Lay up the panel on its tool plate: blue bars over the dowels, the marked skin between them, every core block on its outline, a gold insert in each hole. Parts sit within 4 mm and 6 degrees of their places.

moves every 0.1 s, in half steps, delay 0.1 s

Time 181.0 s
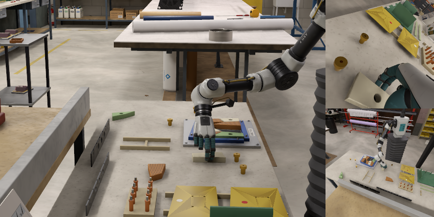C516 R542671699500600500504500400045t515516625i524576625m506575625r490540564l478539558e613604740

R504450509500514500500
R510438528502532499500
R515444543502550499500
R519462548500560500500
R520482549500564500500
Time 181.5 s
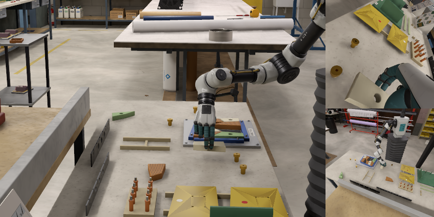C516 R543659705500600501479501402045t515516625i524576625m506575625r490540564l478539558e621597758

R518490551500564500500
R517496549500564500500
R517498549500564500500
R517498549500566500500
R517496549500564500500
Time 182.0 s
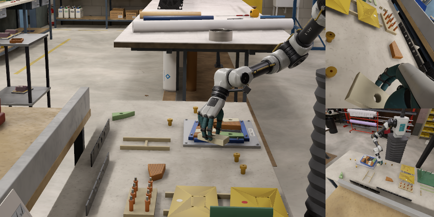C516 R548658718500600500431500427045t515516625i524576625m506575625r490540564l478539558e632587774

R517498549500564500500
R517498549500564500500
R517498549501566502500
R517498549501566502500
R516498550500564500500
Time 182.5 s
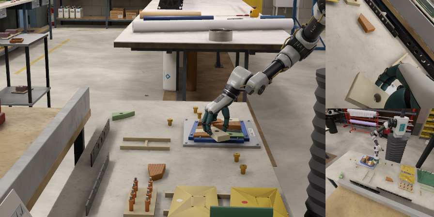C516 R552657730500600500405500469045t515516625i524576625m506575625r490540564l478539558e639583778

R516498550500564500500
R516498550500566500500
R516498550500566500500
R516498550502564499500
R517498549502564499500
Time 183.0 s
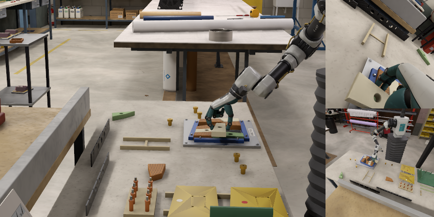C516 R557657744500600499404500529045t515516625i524576625m506575625r490540564l478539558e644582779

R516498547500564500500
R516496547500564500500
R516498550502566499500
R516498550502566499500
R516498547502564499500
